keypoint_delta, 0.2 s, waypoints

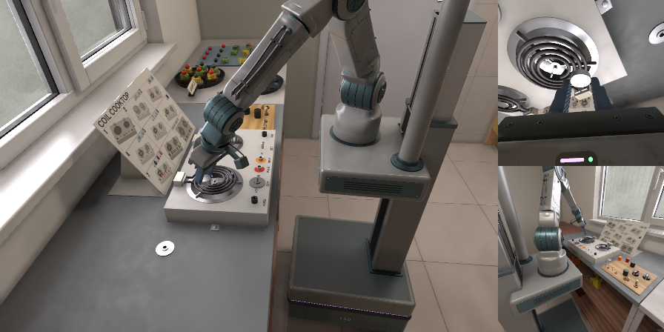R -144 543 686, -34 91 23, -57 -1 -82, 30. Base. Camera 668, -3 60 80, 100 4 0

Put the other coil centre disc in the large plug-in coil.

R508510532515499505510500525 B500500500
